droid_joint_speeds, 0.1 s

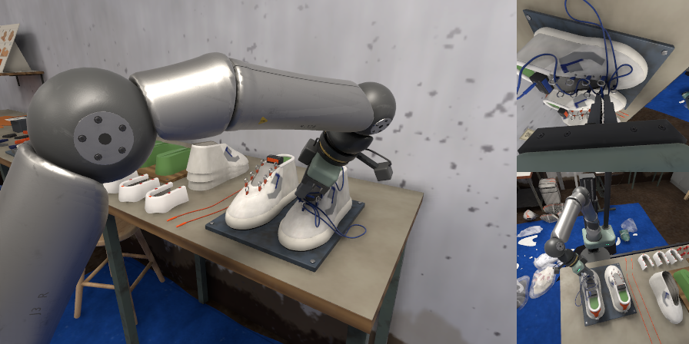R joints 25 24 1 74 35 84 -135, 593 -104 114, 21 54 -81, -92 -17 -36, 3. Torso joints 283. Base. Camera 69 -349 374, 77 52 -36, 56 -83 0

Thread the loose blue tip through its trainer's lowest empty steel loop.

[0.00, 0.01, 0.00, -0.01, 0.00, 0.00, 0.00, 1.00, 0.000, 0.000, 0.000, 0.00]
